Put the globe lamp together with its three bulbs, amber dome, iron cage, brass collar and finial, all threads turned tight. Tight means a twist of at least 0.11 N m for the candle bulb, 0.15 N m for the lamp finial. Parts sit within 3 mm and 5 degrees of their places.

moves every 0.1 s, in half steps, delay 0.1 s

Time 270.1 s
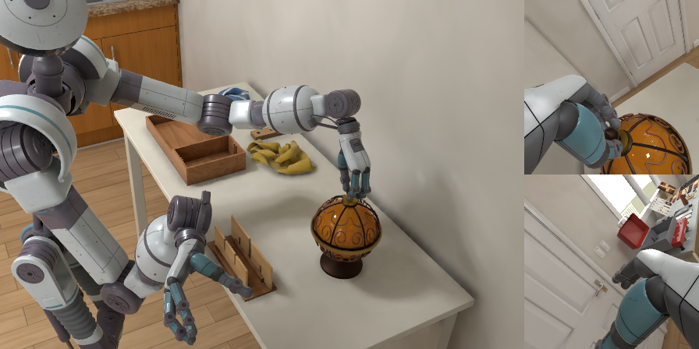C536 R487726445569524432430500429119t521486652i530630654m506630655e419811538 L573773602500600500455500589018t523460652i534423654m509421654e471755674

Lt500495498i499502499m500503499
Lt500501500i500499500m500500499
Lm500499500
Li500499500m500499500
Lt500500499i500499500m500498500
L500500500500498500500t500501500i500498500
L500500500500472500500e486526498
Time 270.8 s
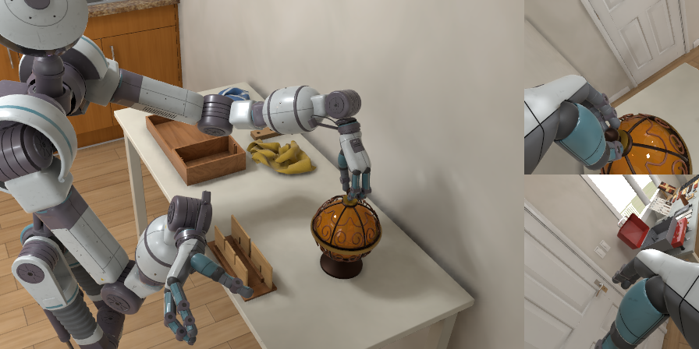C536 R488726445569524432430500429119t521486652i530630654m506630655e419811538 L574773602500600500455500589022t523463652i534421654m509419654e471755674

L500498500500434500500
L496500498500408500500t500499500m500501500
L497494500500400500500i500501500
L498496497500396500500
L502498496500392500500i500501500
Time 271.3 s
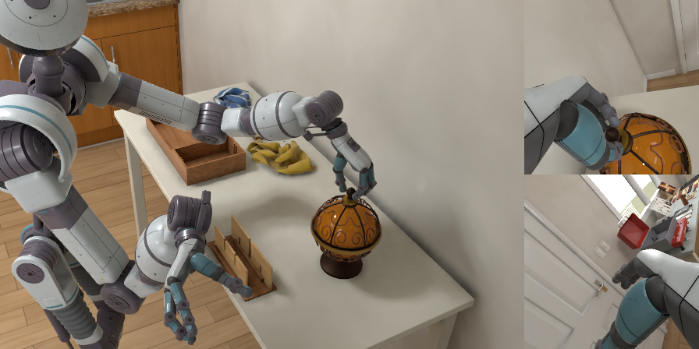C536 R488725445569524432430500429119t521486652i530630654m506630655e419811538 L573772602499600500414499551023t523463652i534419654m509418654e467763675

L501502494501388502500t499501501i499498501m500499501
L502500496503386500500t499502501i499498501
L500500497503400500500t500495499i499502500m500502500
L500500497504440499500t501487497i499508498m500507498
L500502500504490499500t499499500i500502500m500502500
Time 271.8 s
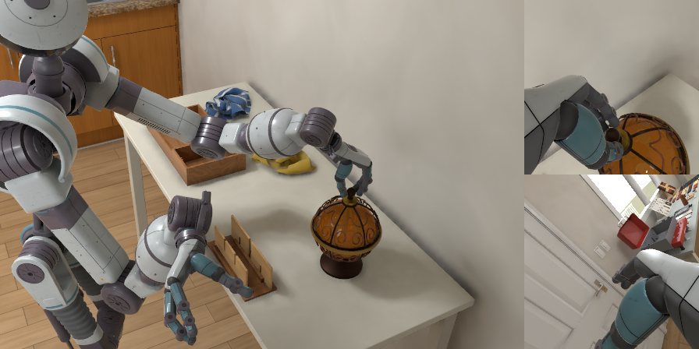C536 R488726445569524432430500429119t521486652i530630654m506630655e419811538 L574772601499600498408499460024t522463653i533418655m509418654e469766658

L500504503502550499500t500501500m500501500
L498506504502592499500t501494499i500502500m500503499
L498506507500610500500t501487496i499506498m500507497
L499502506499612498500t501484495i499508497m499507497
L501500502497608500500i499509497m499508497
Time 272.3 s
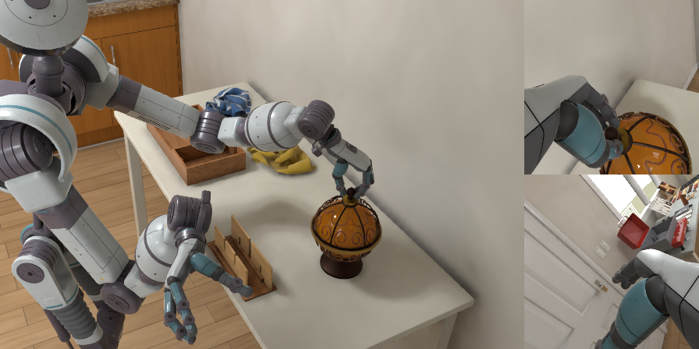C536 R488725445569524432430500429119t521486652i530630654m506630655e419811538 L573773601499600501401499513019t523460652i533420655m509420654e467767667

L501498502497606500500
L501498502497604500500t499486496m500507498
L501498502497600500500
L502496499496570501500
L500496497496532501500
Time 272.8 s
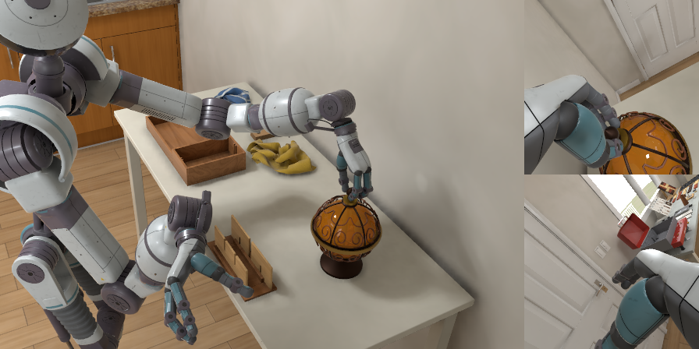C536 R488725445569524432430500429119t521486652i530630654m506630655e419811538 L574773602500600502448499586017t524459652i534421654m508422654e470759674

hold
L499498498
Lt497488496i499507498m501504498
Lt499495498i500503499m500502499
Lt500501500i500499500m499500500
Lm500499500
Li500499500m500499500
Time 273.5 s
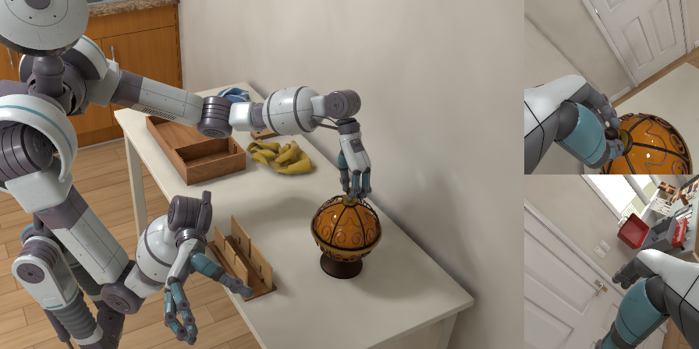C536 R488726445569524432430500429119t521486652i530630654m506630655e419811538 L574773602500600500454500589019t524461652i534421654m508422654e471756673

Lt500500499i500499500m500499500
Lt500501500i500498500m500498500
Li500499500
L500500500500498500500
L500498500501470502500
L500496500501432502500
L497494500500408500500t497499501i500501501m501501501
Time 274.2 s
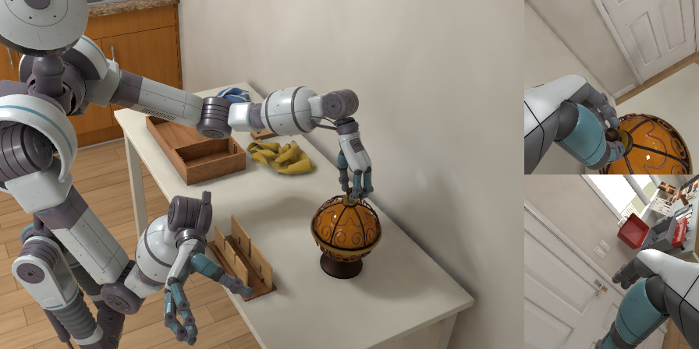C536 R488726445569524432430500429119t521486652i530630654m506630655e419811538 L574773602499600500442499582024t524463653i534419654m508419654e470757674

L496494498500400500500t497497501i500503501m501504501
L498498497500402500500i500504500
L501500494502434499500t499498499i500502499m500501499
L500502497502474499500t501494498i499503499m500503498
L500504503502522499500t501492497i499502499m500504498
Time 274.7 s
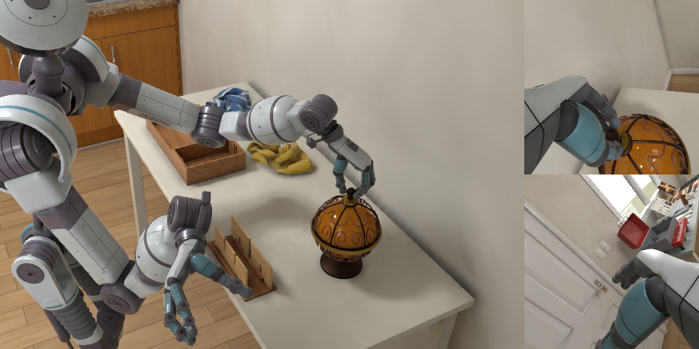C536 R488726445569524432430500429119t521486652i530630654m506630655e419811538 L573772601499600500403500524021t521463654i534421654m509420655e467765672

L499508506502560499500t502488497i499504499m500505498
L502506506500578500500t502483495i499508498m500508497
L504506502500582500500t501480493i499511496m499510496
L503504500500582500500t499481493i498512496
L503504500498580501500t497485495i499510497m500506498
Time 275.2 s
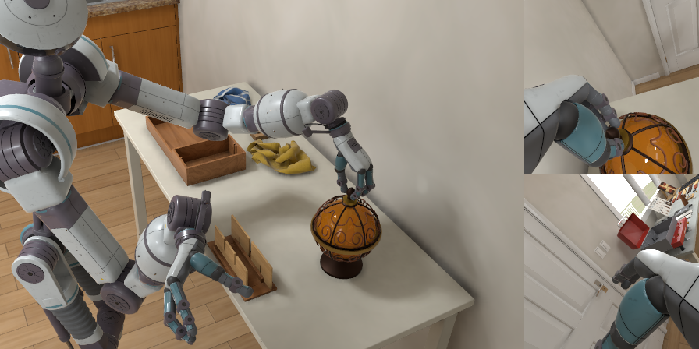C536 R488726445569524432430500429119t521486652i530630654m506630655e419811538 L574773602500600501429499571016t526459652i534421654m508423653e468761676

L503502500498554501500t498495499i499503500m501501500
L502502499498524501500t498501500i500499500m501499500
Lt497501500m501498500
Lt497501500i500499500m501498500
Lt498501500i500499500m500498500
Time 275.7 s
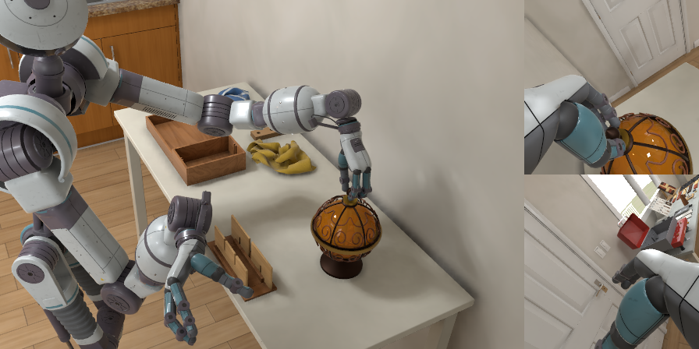C536 R488726445569524432430500429119t521486652i530630654m506630655e419811538 L574773602500600500454500589020t527461653i534419654m508421653e471755674

Lt498502500i500497500m500497500
Lm500497500
L500500500500496500500i500499500
L499498498500466500500m500500501
L498496497500428500500m500501500
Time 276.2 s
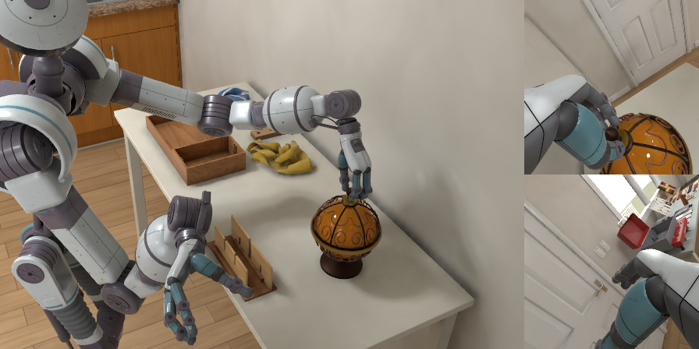C536 R488726445569524432430500429119t521486652i530630654m506630655e419811538 L574773602499600500452499588025t525463653i534417655m509417654e471755674

L495494496500406500500t496499501i500503500m500501501
L496494498500400500500t497498500i500505500m500504500
L499496498500404500500t497497500
L500500497502438499500t499500500i499500500m500501500
L502502499502480499500t500492498i499503499m500503498
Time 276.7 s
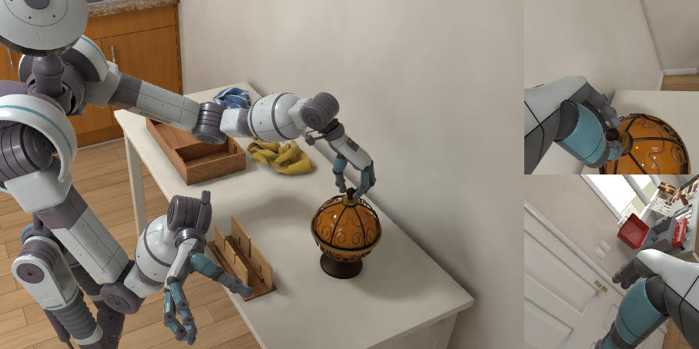C536 R487726445569524432430500429119t521486652i530630654m506630655e419811538 L573772601499600499404499527021t521462653i534421655m509419655e467763674

L500506503502528499500t502483495i499507498m500507497
L501510504502562499500
L502508506500578500500t501484495i499507498m500507498
L505508504500582500500t499483494i498509497m500508497
L506508501498584501500t496482494i498511497m500508497
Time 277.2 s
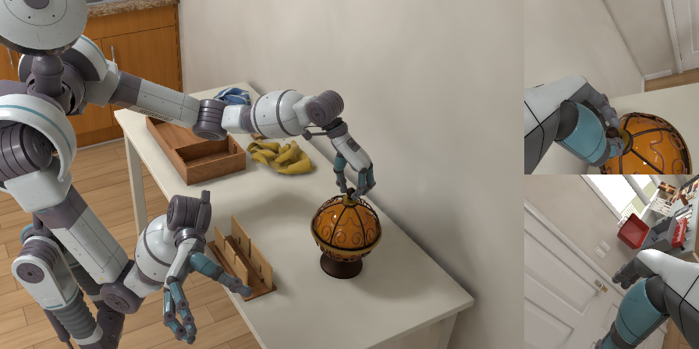C536 R487725445569524432430500429119t521486652i530630654m506630655e419811538 L573772602500600501421499561016t527458652i534421654m508421653e467761676

L503506500498578501500t494481493i498512496m500508497
L502506499497552500500
Lt492481493
hold
Lt490481494i499510497
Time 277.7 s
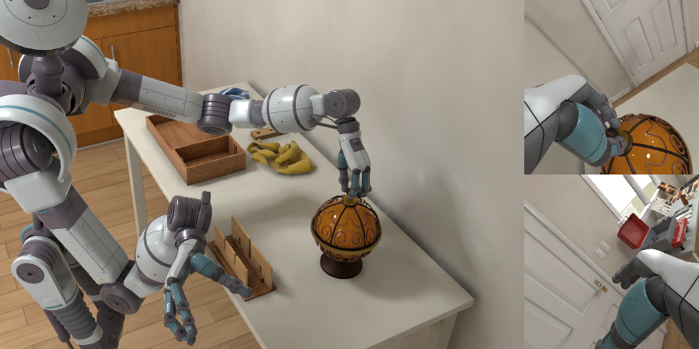C536 R487726445569524432430500429119t521486652i530630654m506630655e419811538 L574772602500600500454500589015t529458652i533422654m508422653e471755675

Lt495486496i499508498m501505498
Lt497495498i500503499m500502499
Lt500501500i499500500m500499500
Li499499500
Lt499500500m500499500
Lt499500500i500498500m500499500
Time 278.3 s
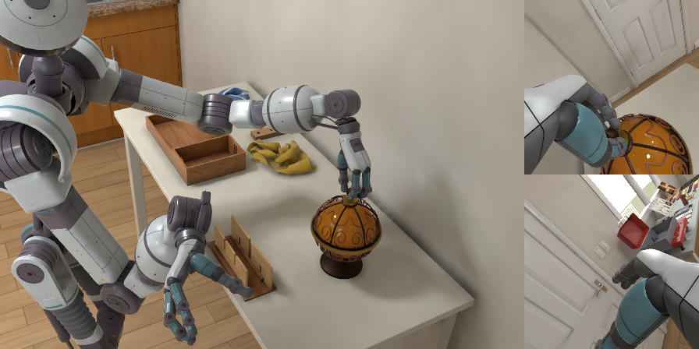C536 R488726445569524432430500429119t521486652i530630654m506630655e419811538 L574773602500600500454500589019t530460652i533421654m508421653e471755675

Lt499502500i500497500m500497500
Li500497500
hold
Li500501500m500501500
Li500501500
L500500500m500501500
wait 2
L497482500
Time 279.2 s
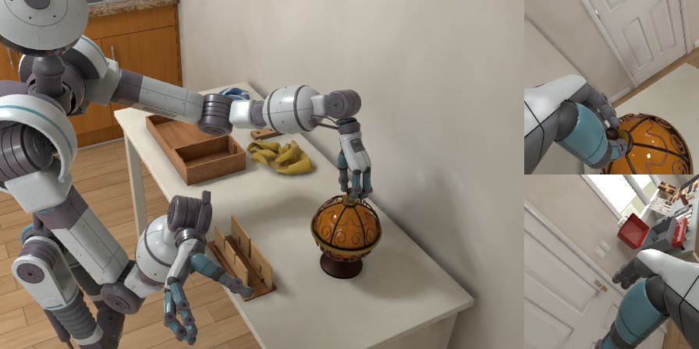C536 R488725445569524432430500429119t521486652i530630654m506630655e419811538 L574773602500600500455500589023t529462653i533418654m508419653e471755675

L491460502501498502500i500499500m500499500
L473436508498488507500t497506500i500495500m500495500
L453432514493474513500t495511501i500491500m501491501
L437446520488460517500t494515500i500489500m501488501
L436462522483450521500t495515500i500488500m501487501
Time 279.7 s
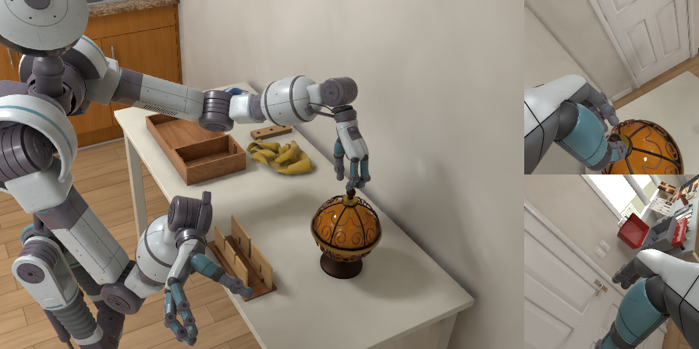C536 R488726445569524432430500429119t521486652i530630654m506630655e419811538 L569762603496600498447500585032t527467653i533414654m508415653e471753678

L443476521480446523500t497514500i500488500m501487500
L451482518479448522500t498513500i500488500m500488500
L454486515476448518500t499512500i500489500m500489500
L454488515475446517500t499512500i500489500m500489500
L452488517473446514500t500512500i500489500m500489500
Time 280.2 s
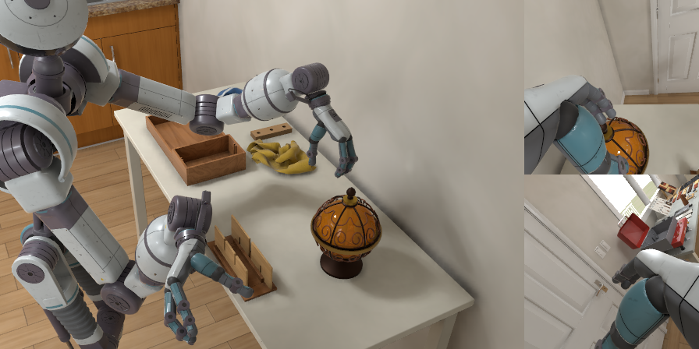C536 R488726445569524432430500429119t521486652i530630654m506630655e419811538 L554754607486596475415501552072t522488653i533395654m509395654e461764688

L451486518473448511500t500512500i500489500m500489500
L448486518473448508500t500511500i500489500m500489500
L442484517472446506500t500511500i500491500m500489500
L431484518472448504500t500510499i500493500m500489500
L423482519476452501500t500507499i500496500m500492500e433562499
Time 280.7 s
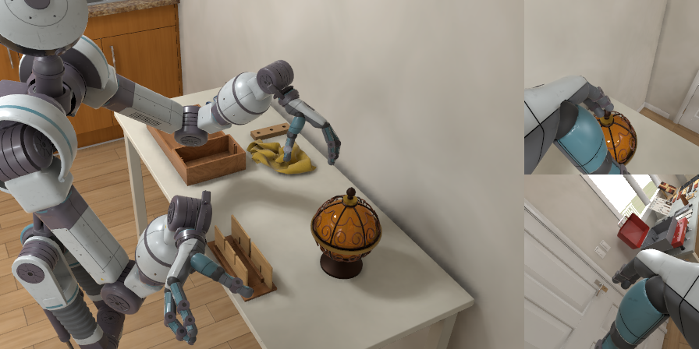C536 R488726445569524432430500429119t521486652i530630654m506630655e419811538 L541750610498585448400501506109t521507653i533377654m509378654e447779693

L431482515482466499500
L449488509489478499500i500497499
L475498504496490501500i500497499
hold
hold
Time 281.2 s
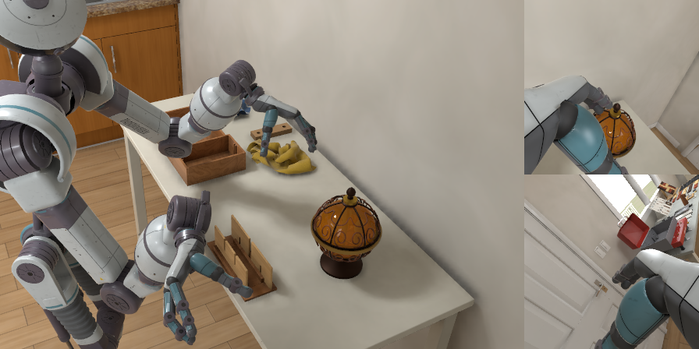C536 R487725445569524432430500429119t521486652i530630654m506630655e419811538 L527746613515576437403500477119t521514652i533372654m509370655e434790693

hold
hold
hold
hold
hold
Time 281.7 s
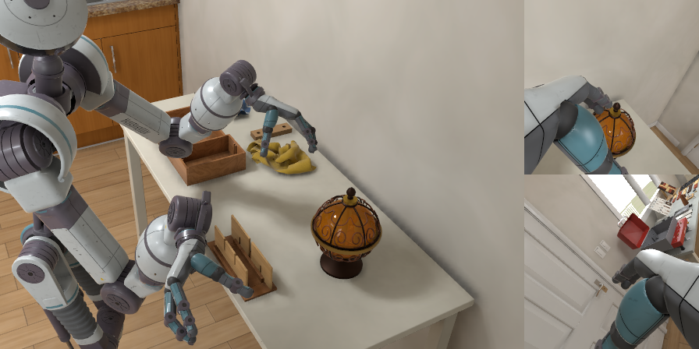C536 R488726445569524432430500429119t521486652i530630654m506630655e419811538 L527746613514577437403500478119t521514652i533371653m509370655e435790693

hold
hold
hold
hold
hold
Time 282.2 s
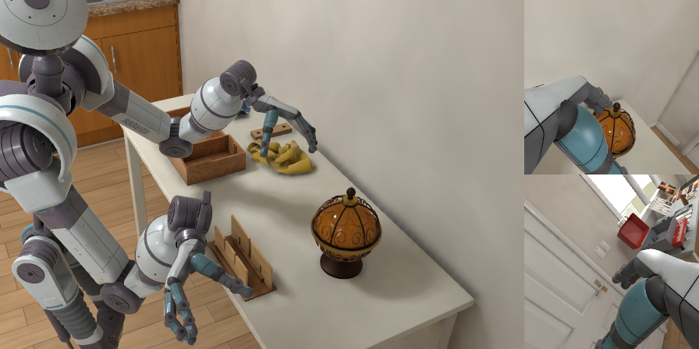C536 R488726445569524432430500429119t521486652i530630654m506630655e419811538 L527746613514577437403500478119t521514652i533371653m509370655e435790693

hold
hold
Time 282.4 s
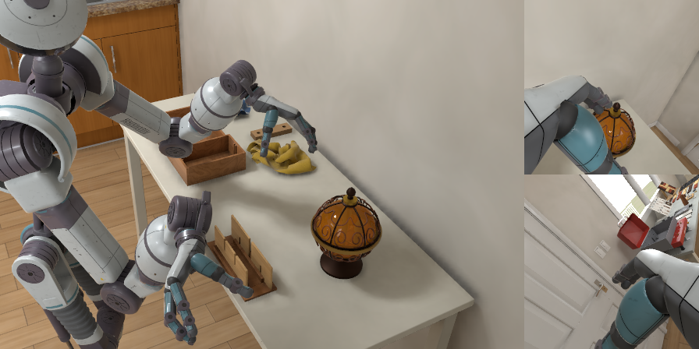C536 R488726445569524432430500429119t521486652i530630654m506630655e419811538 L527746613514577437403500478119t521514652i533371653m509370655e435790693

hold
hold
hold
hold
hold
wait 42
done
